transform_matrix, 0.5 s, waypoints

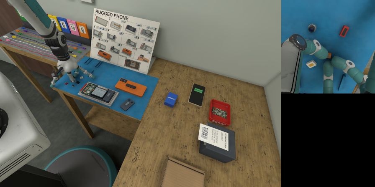R 391 304 8, 0 0 -100, 42 91 0, 12, tips 0 -14 132, 112 -37 129, 8 11 132, -8 12 132, -110 -35 132. Base. Camera 235 -355 604, 47 40 -79, 69 -72 4
matrix: -0.906 0.422 -0.002 0.391 0.422 0.906 -0.004 0.304 0.000 -0.004 -1.000 0.008; gripper: 0.012; thumb: 0.000 -0.014 0.132; index: 0.112 -0.037 0.129; middle: 0.008 0.011 0.132; ring: -0.008 0.012 0.132; little: -0.110 -0.035 0.132
base: 0.000 0.000 0.000

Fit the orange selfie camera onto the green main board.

matrix: -0.907 0.421 -0.002 0.391 0.421 0.907 -0.003 0.304 0.000 -0.004 -1.000 0.003; gripper: 0.006; thumb: 0.000 -0.010 0.132; index: 0.113 -0.037 0.129; middle: 0.006 0.009 0.132; ring: -0.006 0.008 0.132; little: -0.113 -0.036 0.129
